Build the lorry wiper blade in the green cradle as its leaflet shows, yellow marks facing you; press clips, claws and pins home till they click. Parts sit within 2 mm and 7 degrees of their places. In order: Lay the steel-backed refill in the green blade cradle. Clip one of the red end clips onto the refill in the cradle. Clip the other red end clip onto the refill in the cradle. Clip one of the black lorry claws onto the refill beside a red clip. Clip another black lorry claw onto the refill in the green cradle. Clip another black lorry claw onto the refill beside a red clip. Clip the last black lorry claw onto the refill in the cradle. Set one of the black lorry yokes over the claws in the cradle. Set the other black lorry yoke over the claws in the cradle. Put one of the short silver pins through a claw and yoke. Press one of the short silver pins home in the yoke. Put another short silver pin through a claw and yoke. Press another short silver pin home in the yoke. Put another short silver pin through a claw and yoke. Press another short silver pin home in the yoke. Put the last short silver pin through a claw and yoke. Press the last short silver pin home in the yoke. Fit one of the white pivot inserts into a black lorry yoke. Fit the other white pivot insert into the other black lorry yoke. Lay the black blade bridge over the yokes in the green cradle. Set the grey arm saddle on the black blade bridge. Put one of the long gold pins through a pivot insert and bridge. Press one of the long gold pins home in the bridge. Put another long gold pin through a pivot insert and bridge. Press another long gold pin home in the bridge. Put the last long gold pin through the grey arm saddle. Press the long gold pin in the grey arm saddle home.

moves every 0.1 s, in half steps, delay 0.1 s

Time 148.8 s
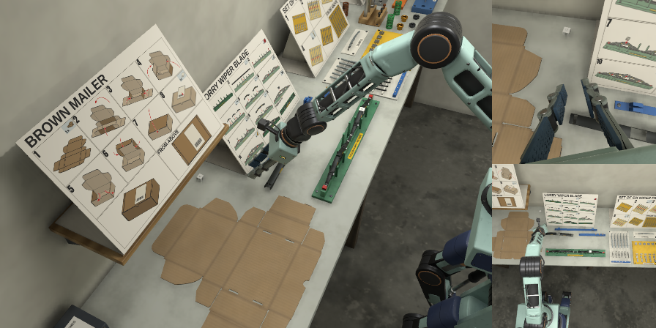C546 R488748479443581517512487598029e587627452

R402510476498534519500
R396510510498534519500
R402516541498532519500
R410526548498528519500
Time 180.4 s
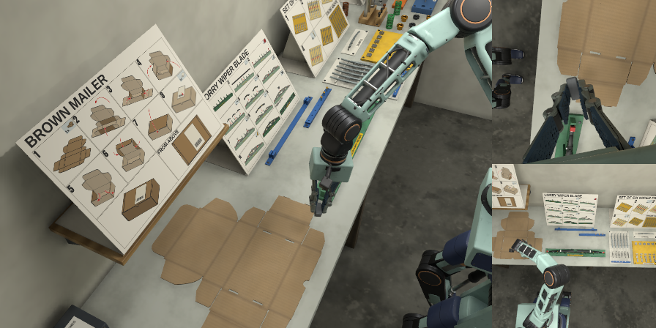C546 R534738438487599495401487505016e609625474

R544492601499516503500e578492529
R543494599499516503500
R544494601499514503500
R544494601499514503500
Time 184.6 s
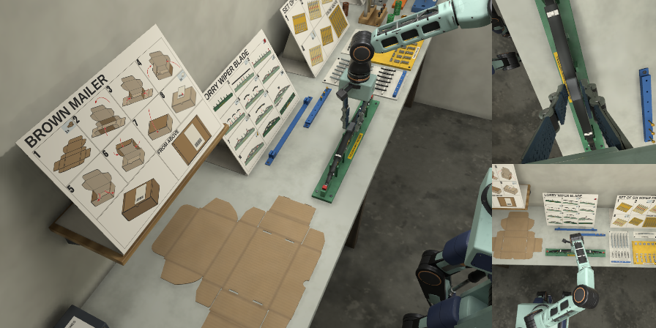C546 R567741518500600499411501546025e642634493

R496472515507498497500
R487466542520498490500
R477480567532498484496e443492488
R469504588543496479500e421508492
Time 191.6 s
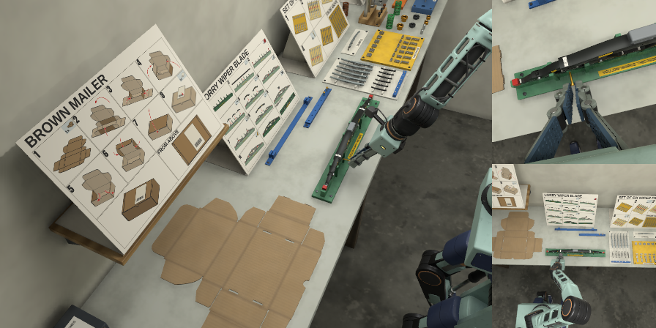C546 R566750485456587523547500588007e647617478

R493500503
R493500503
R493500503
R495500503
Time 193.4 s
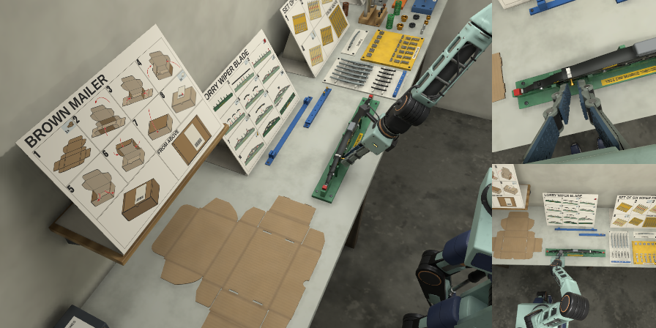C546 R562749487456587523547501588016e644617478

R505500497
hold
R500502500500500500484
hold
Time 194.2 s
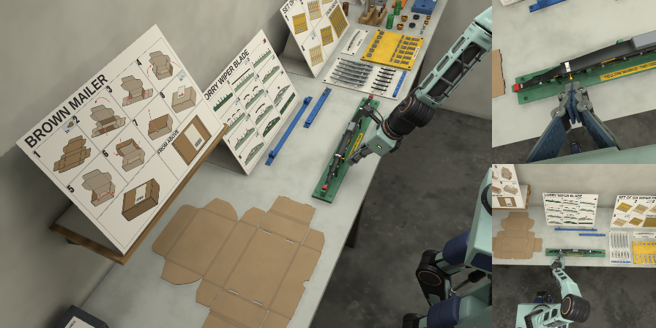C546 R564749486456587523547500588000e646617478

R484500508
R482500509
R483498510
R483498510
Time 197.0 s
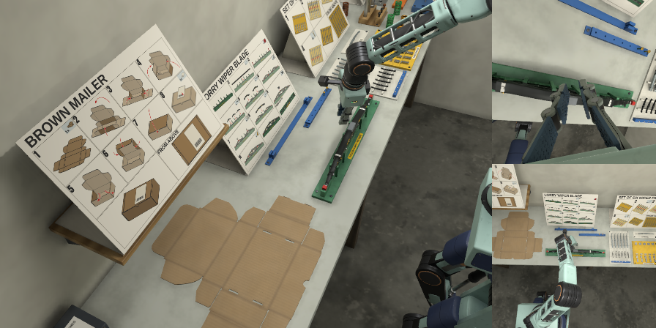C546 R560735522501595532489469594021e629620478

R490528603520460450500
R487528602522460449500e421576525
R489528601523460451500e427578520
R489528601523458451500
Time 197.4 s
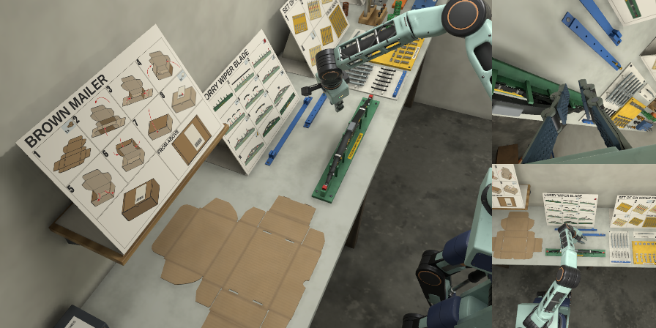C546 R558741544523585547450469581021e612635485

R487528602521458452500
R486526600521458452500
R486526600521458452500
R486528587519464457500
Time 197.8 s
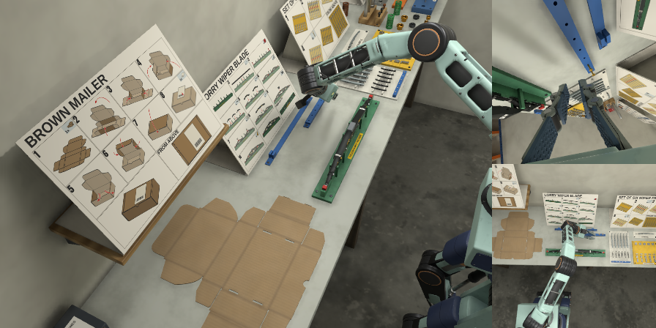C546 R556747565534567566420484558021e599653487

R490534562516472468500
R491528537509482482500
R494512516
R497502504503496501500e503504505
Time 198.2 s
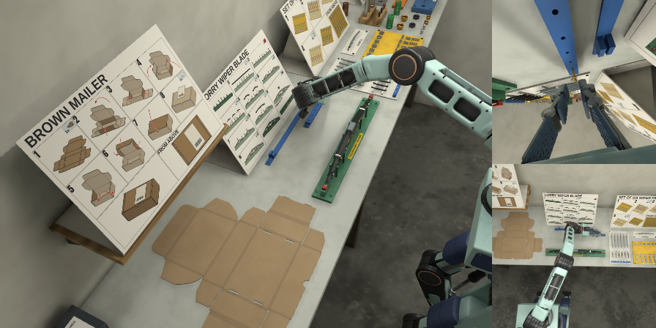C546 R554753579535552578408501540021e591667487

hold
hold
hold
R498506501502498499494
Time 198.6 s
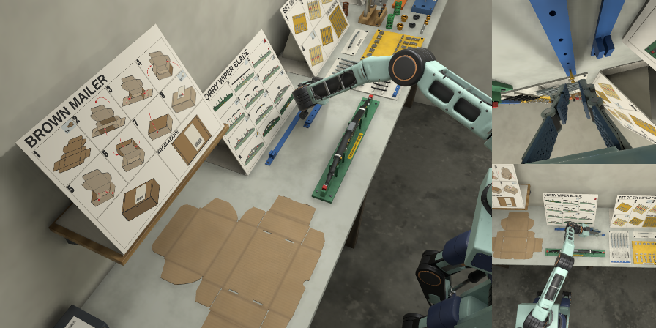C546 R554754580534551579408501539021e592667487

R498514501
R497516499
R498510501
hold
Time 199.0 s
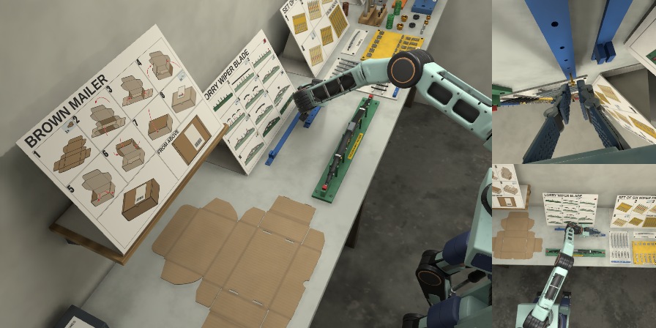C546 R554756580533550580407501538015e591669487

hold
R500500500500500500485
hold
hold
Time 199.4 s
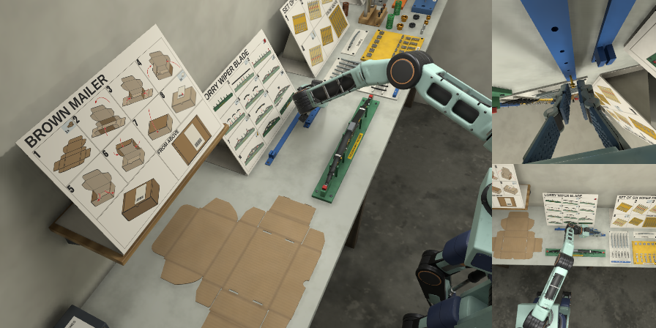C546 R554756580533550580407501538012e591669487

hold
hold
hold
R500488500
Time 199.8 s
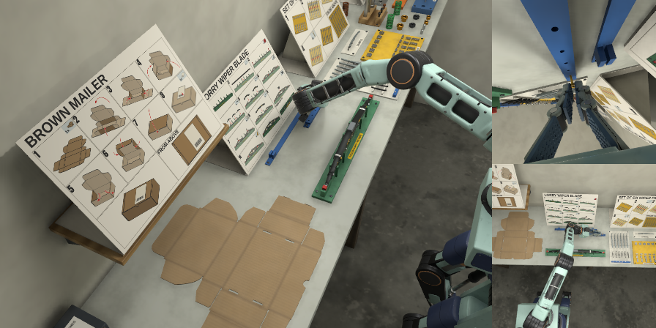C546 R554756580533550580407501538007e591669487

R503472496499502503500
R514450487494510514500
R525430474489522528500
R534412468486530536500e562404504
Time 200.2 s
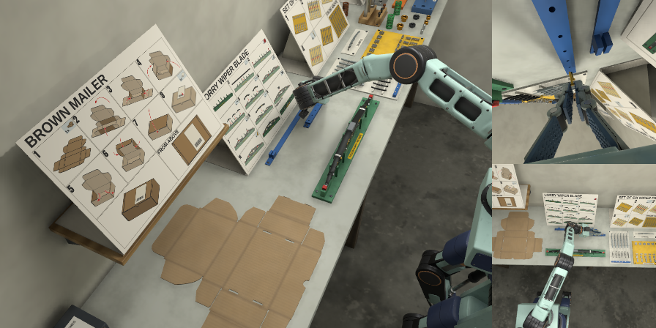C546 R555751579533553578409497540007e593663487

R537410462484534541500e572406503
R543438459481538544500
R545470456481540547500
R545496456480540550500
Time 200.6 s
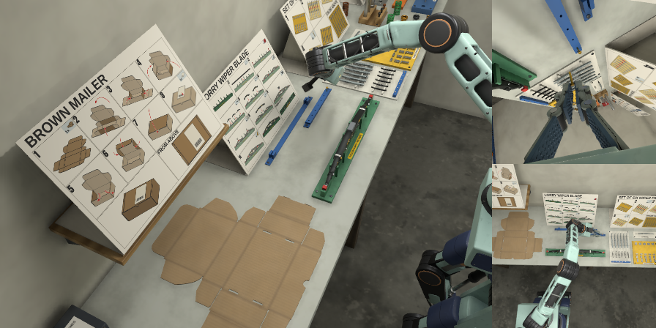C546 R562734571531570564425477562007e608643488

R545510454480542552500
R546514453480542552500
R545516454480540550500e594462501
R545514454478540551500
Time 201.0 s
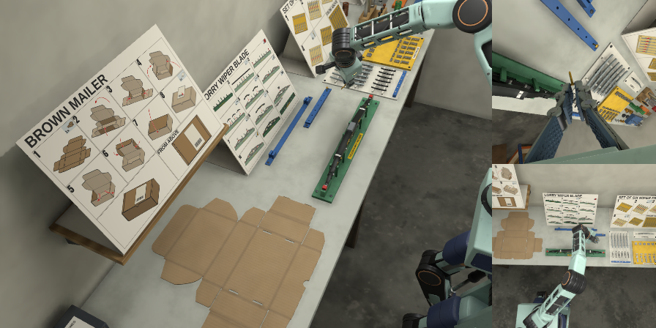C546 R572735561518587546458465584007e625632488

R545514454479540552500
R545514454480540552500
R543514455480540550500
R543516455480540550500
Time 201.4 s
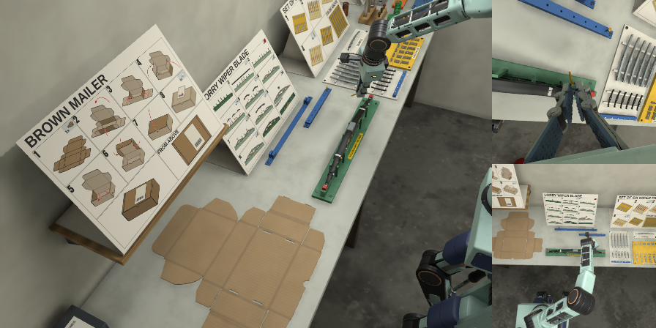C546 R581737551495595531498468595007e645624485

R545514456480540552500
R545516456480540552500
R543522459481536549500
R526540472487524533500
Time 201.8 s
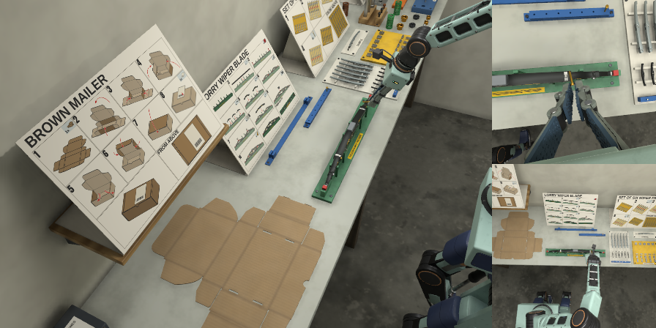C546 R591740542468592524535488593007e666622480

R514556487493514517500
R498542496496506506500
R495514503
hold
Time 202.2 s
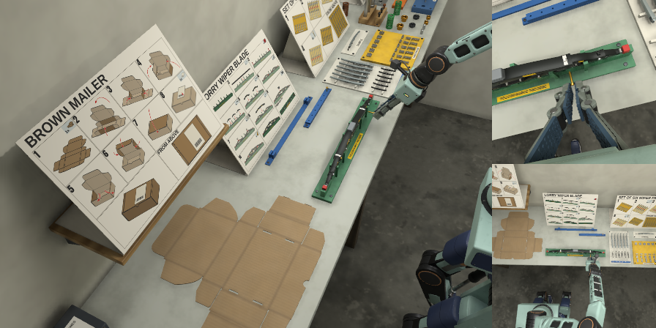C546 R594749538456587523548501588007e674627482

R498500501
hold
R500500500
hold
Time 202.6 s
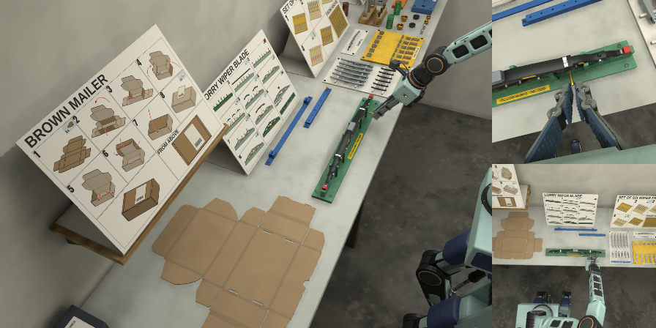C546 R594750538456587523548501588007e673627483

R496500500
R489500501
R490500503
R493500503
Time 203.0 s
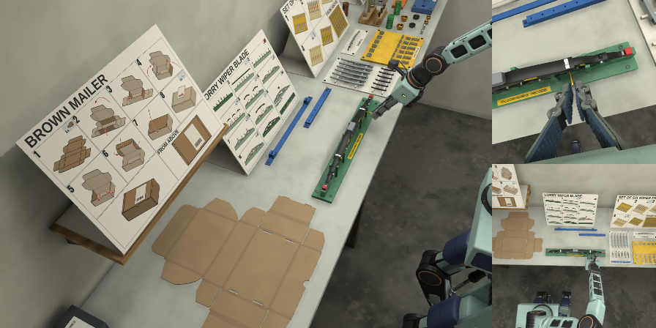C546 R592749538456587523548501588007e672627483

R494500505
R493500503
hold
hold
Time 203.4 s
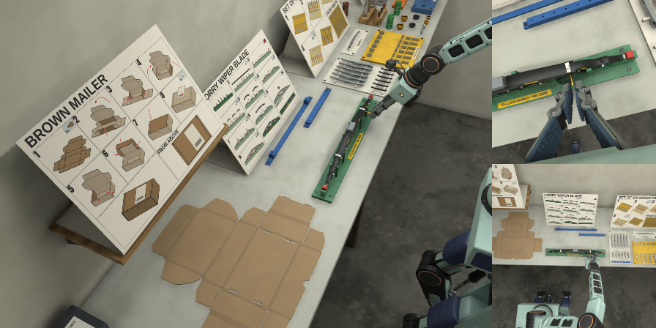C546 R591750539456587523548501588007e671627484

hold
R492500506
R482500509
R484500508
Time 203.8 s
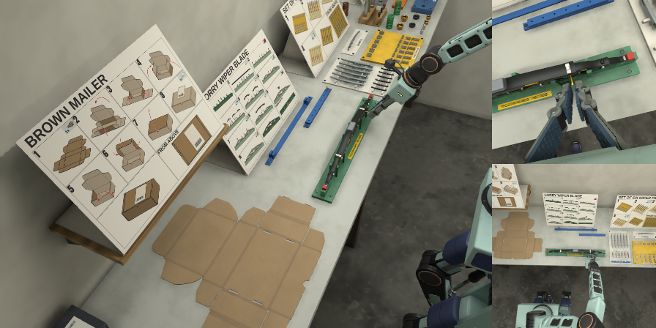C546 R590750540456587523548501588007e670627484

R491500504500500500510
R498498501500498500509e510508502
hold
hold
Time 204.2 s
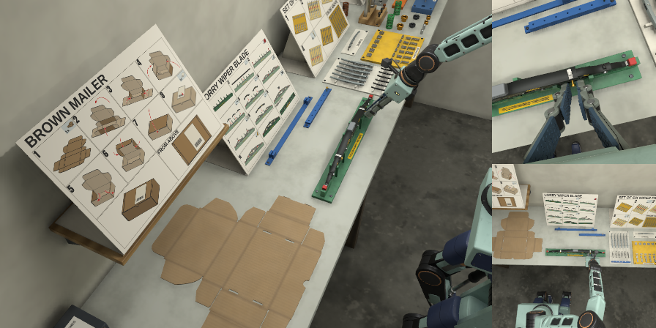C546 R588749541456587523547501588016e669628485

hold
R509500496
R520500490500500500484
R516500492
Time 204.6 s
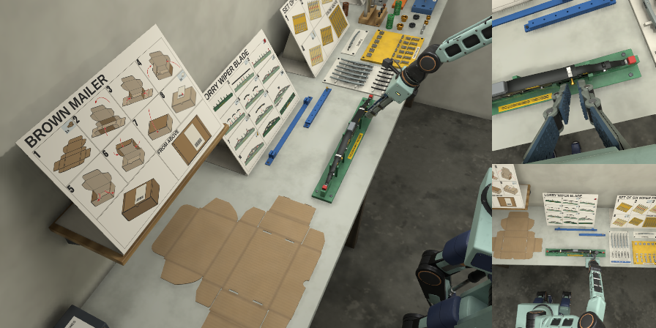C546 R590749540456587523547501588014e670628485

R505500496
hold
R498500501
R492500506
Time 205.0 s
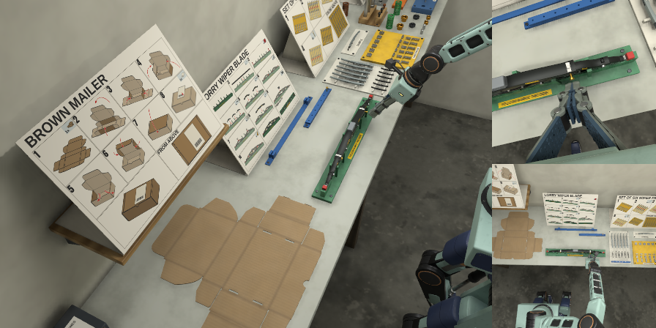C546 R591749539456587523547501588000e672628484

R485500510
R482500509
R481500507
R482500509
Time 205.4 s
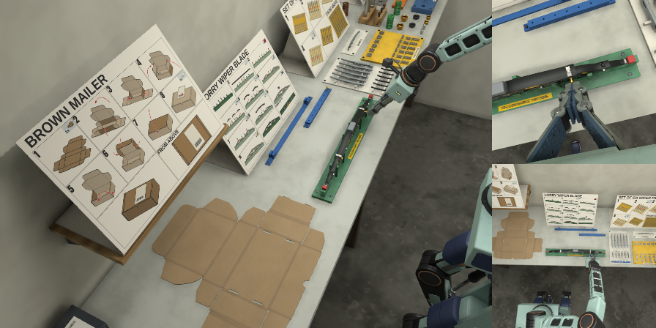C546 R589749540457587522547501588000e670628485

R482500509501500502500
hold
hold
R503500496
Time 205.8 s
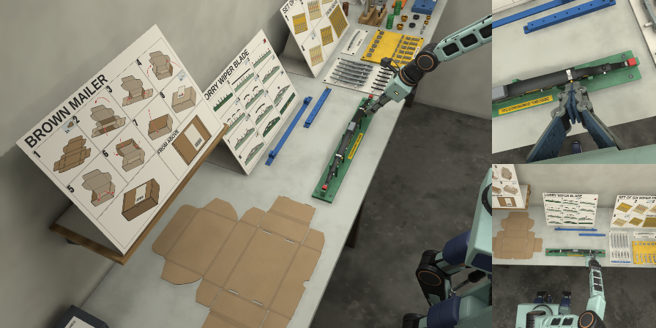C546 R588749541457587522547501588000e669629485

R515494490
R512468497502494495500
R498440510504488485521
R480450527510478471500
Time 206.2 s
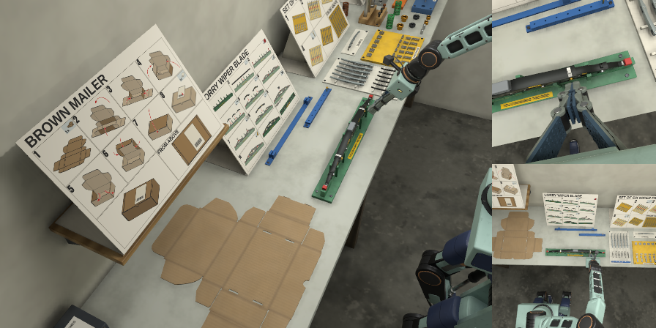C546 R590745541458588523545498589000e671627483

R466474541515466457500
R462486550517460452500e408506526
R464488550518460449500e408514526
R466494550520462450500e403522525
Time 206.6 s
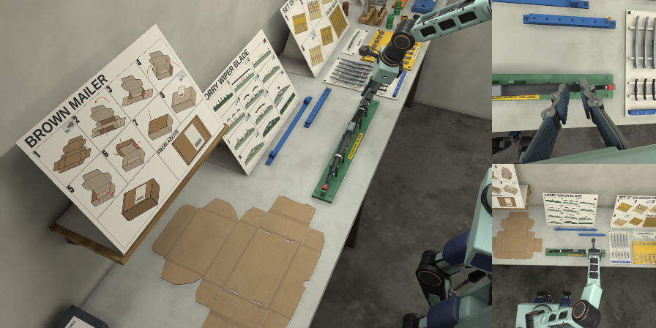C546 R583739549481595524517479596021e657625485

R464504549520462450500
R464514550520460448500
R464520550520460450500
R464522550520460450500
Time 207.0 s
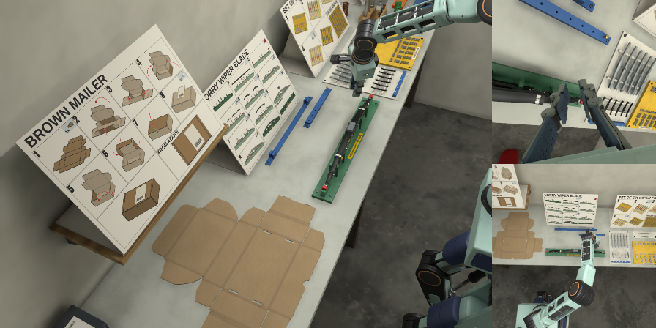C546 R576740560507593535478467592021e637632490

R464522549520462450500
R464522549520460450500
R464522550520460450500
R464520550520460450500
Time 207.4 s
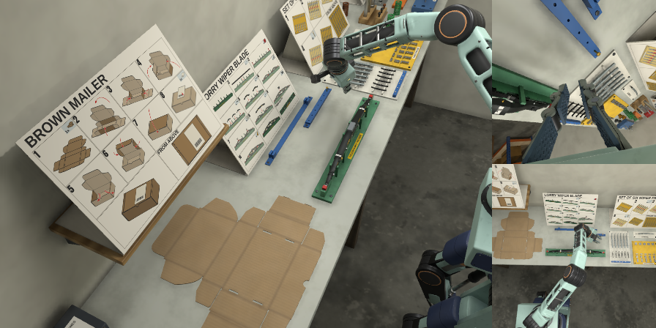C546 R568744571527581552441471575021e616643492

R462522550520458450500e429570494
R462522550520458450500
R465522548519460453500
R472528538516468464500
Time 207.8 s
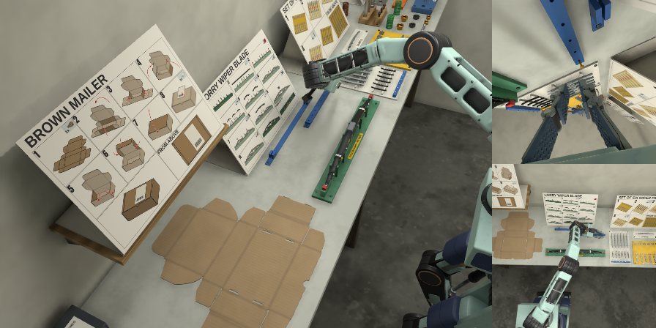C546 R560749582535561571414490550021e600658491

R479532526510478475500
R489524514506488486500
hold
hold
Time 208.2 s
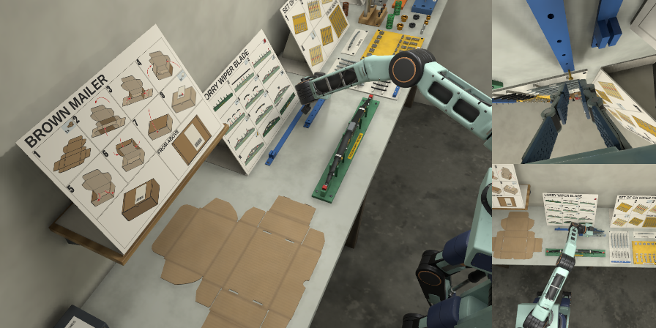C546 R556754586534550579408502538021e593669489

hold
hold
hold
R503508501499500503494
R503514501
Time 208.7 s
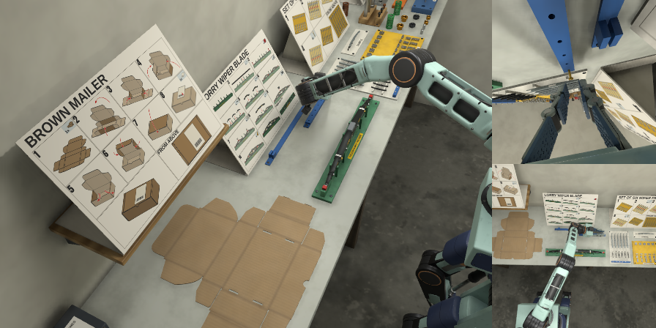C546 R557754586533550580407501538021e593669489

R503514501
R500510500
hold
R500502500
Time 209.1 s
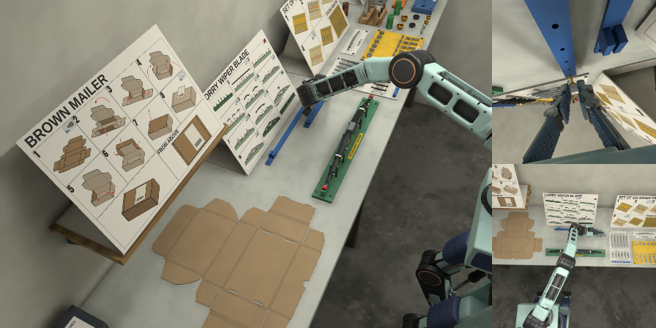C546 R557756587533551579407500538015e593670489

R500500500500500500485
hold
hold
hold
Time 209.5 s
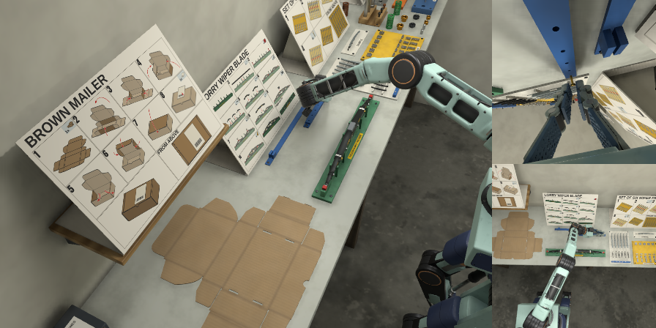C546 R557756587533551579407500538008e593671489

hold
hold
hold
hold
R500488500
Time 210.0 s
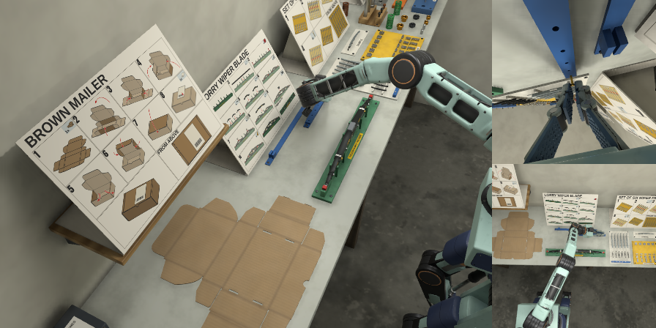C546 R557756586533551579407500538007e593671489

R503476496499502503500
R509460473494512516500
R520448448487526533500e542418504
R526438430483534544500e559400503
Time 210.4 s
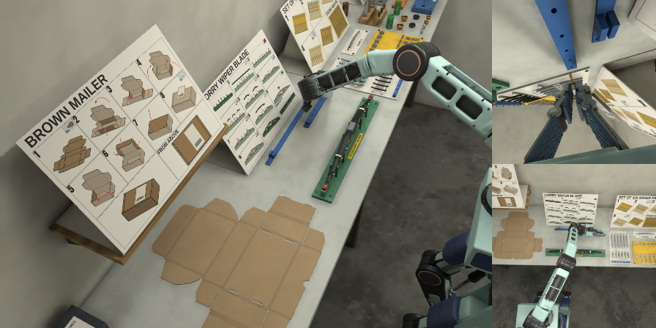C546 R558750583533556576410494543007e595664489

R527442423481538547500e566402499
R525460419479540548500
R527480418477542549500
R528492420478542551500
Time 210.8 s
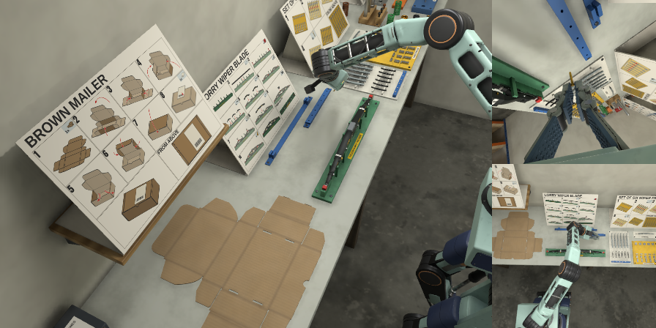C546 R564740566528576559432472568007e608643489

R525494419480540550500
R525494419480540550500
R527494418478540551500e589446482
R525492419478538551500
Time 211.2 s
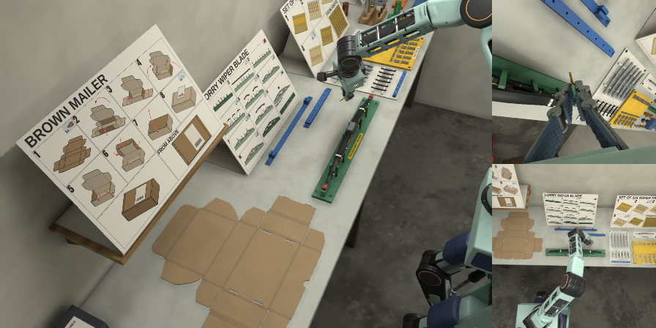C546 R570738549511590541468464588007e624629485

R525492419478538551500
R525492419478540551500
R525492419478540551500
R525492419478538551500
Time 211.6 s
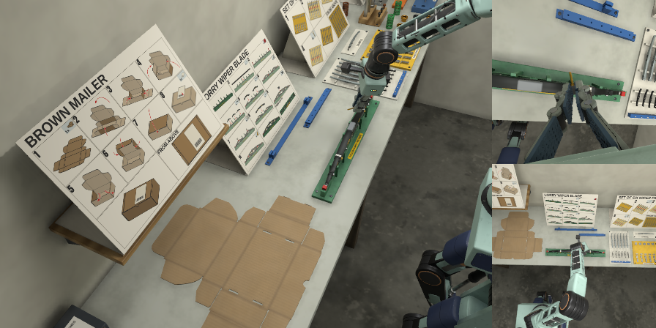C546 R575736531486595528507473596007e643617478

R526496421478538551500
R524508426481536547500
R520524435482532542500
R511546459488520526500
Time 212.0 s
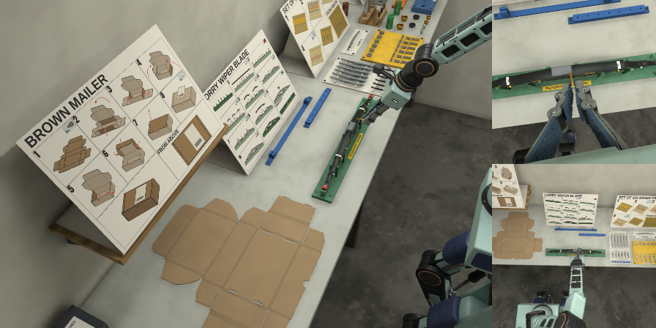C546 R581736515460589523539494592007e657610467

R504558485494508510500
R495542498
R493514503
hold
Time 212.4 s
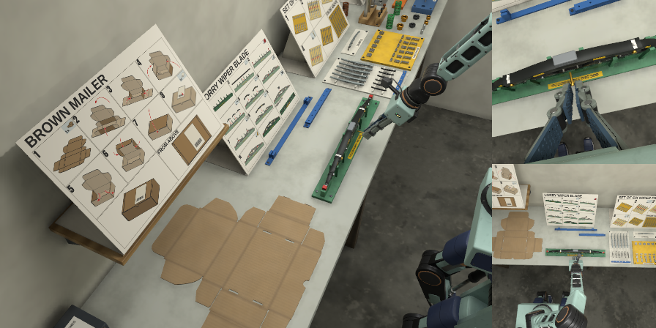C546 R581746512454586522545502589007e653611470

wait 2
R500500500
hold
R494500501
R492500502
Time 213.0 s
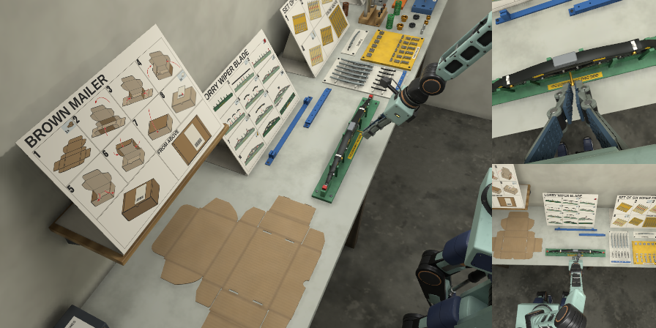C546 R581745512455586522545501589007e652611470

R492500502
R495500503
R495500503
R495500503
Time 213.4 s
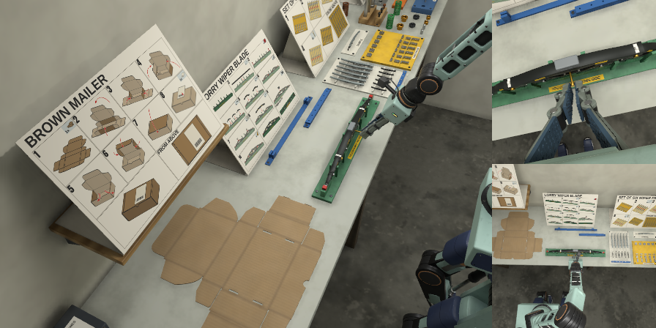C546 R579746512455586522545501589007e651611470

R493500503
R493500503
hold
R498500501
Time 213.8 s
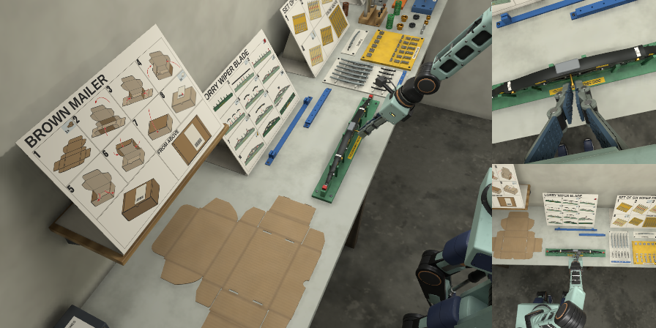C546 R578746513455586522545501589007e650612471

hold
R500500500
hold
R500500500
R491500504
R484500508
R486500507
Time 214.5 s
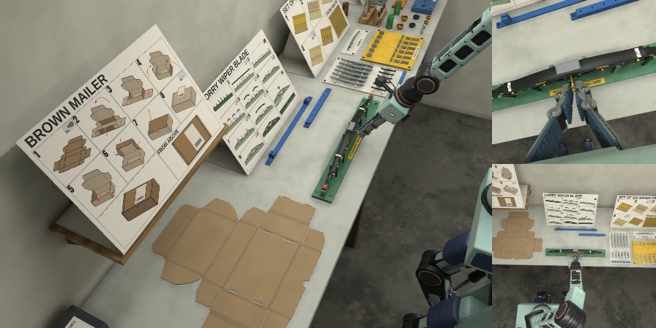C546 R577746513455586522545501589007e650612471

R491500504501500502510
R496500502501500502509
R498500501
hold
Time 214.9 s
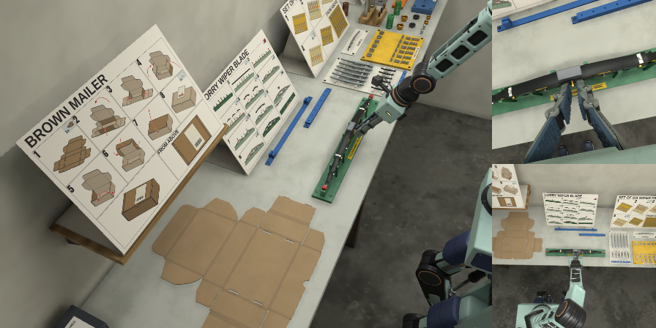C546 R575746514454586522545501589016e648612472

R502500499
R511500495
R520500490
R514500493
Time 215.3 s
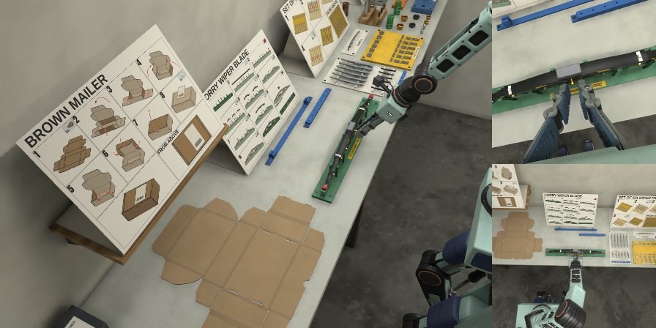C546 R576746513454586522545501589016e649612472

R505500497
hold
R500500500500500500484
hold
